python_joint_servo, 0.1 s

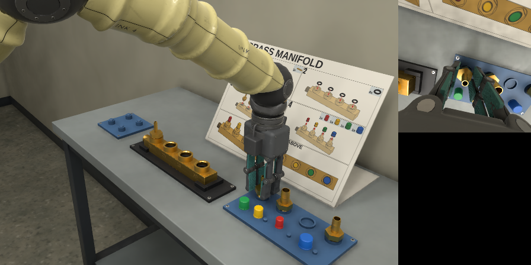R joints 149 42 3 95 -46 -57 9, 723 -551 41, 2 0 -100, -4 -100 0, 30. Torso joints 527. Camera 126 -1006 537, 60 66 -45, 74 -67 0
arm.servo_j([2.606, 0.738, 0.050, 1.655, -0.800, -0.992, 0.159])
arm.gripper.move(0.030)
torso.move(0.527)

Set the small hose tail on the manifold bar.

arm.servo_j([2.635, 0.738, 0.067, 1.667, -0.804, -1.025, 0.091])
arm.gripper.move(0.020)
